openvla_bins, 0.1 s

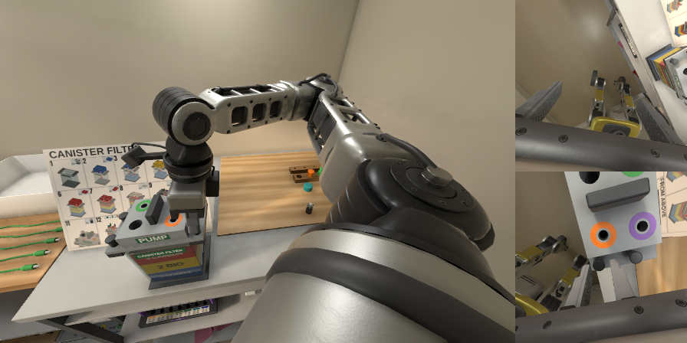R -125 96 343, -15 80 59, -17 -60 78, 28. L -365 95 21, 0 79 62, 59 -50 64, 110. Base. Head -54 38. Camera 506, 0 -79 -61

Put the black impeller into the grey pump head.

140 118 133 127 132 126 64 128 128 128 128 128 128 255 128 128 128 128 128
